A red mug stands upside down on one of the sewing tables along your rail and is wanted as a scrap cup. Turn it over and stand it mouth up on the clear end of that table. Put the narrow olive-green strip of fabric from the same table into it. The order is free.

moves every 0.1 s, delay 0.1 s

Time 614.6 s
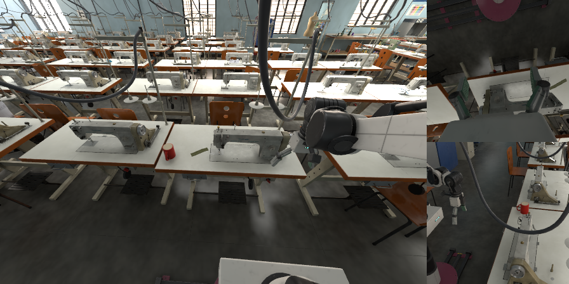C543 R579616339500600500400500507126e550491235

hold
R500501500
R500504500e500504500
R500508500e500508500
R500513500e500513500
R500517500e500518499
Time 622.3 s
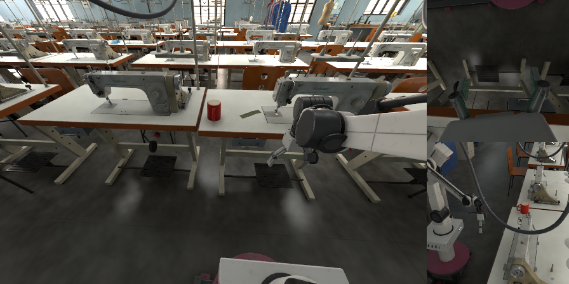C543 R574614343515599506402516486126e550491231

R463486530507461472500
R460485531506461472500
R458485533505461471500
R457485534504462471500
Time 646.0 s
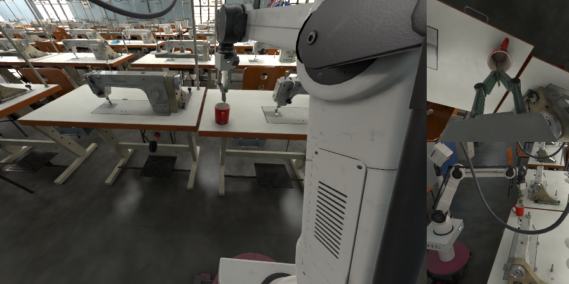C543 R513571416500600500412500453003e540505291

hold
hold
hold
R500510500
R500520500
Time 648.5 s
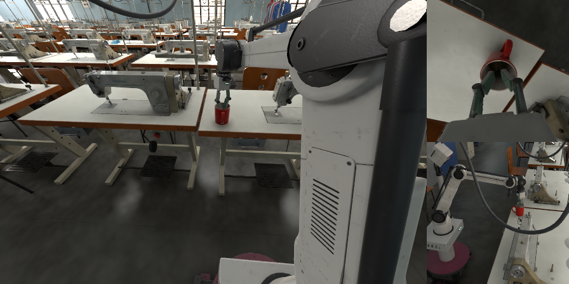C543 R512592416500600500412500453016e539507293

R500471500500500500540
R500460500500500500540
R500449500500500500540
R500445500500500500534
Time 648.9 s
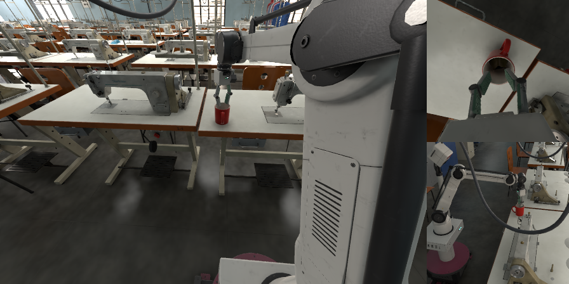C543 R512583416500600500412500453048e539506291

R500448500
R500460500
R500476500
hold
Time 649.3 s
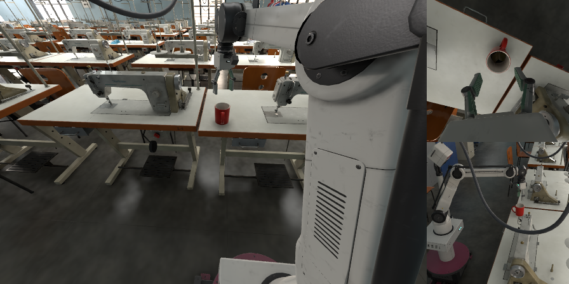C543 R512568416500600500412500453075e539506291

hold
hold
hold
hold
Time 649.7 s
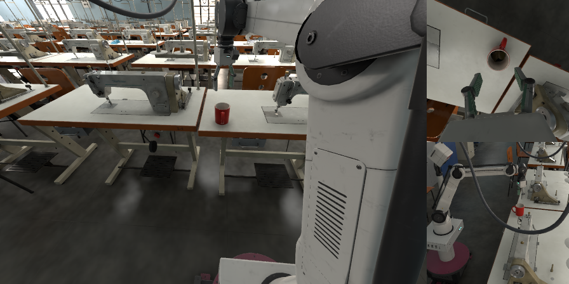C543 R512566416500600500412500453075e539505291

hold
hold
hold
hold
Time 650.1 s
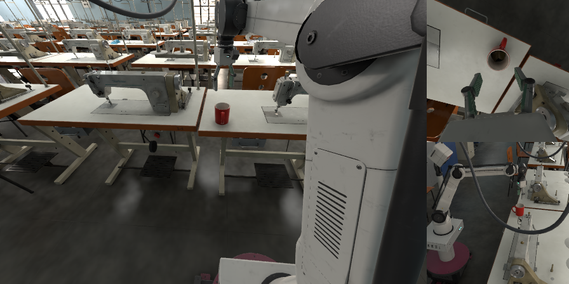C543 R512566416500600500412500453075e539505291

hold
hold
hold
hold
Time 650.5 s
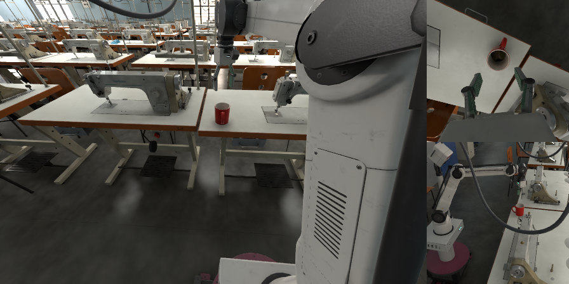C543 R512566416500600500412500453075e539505291

done
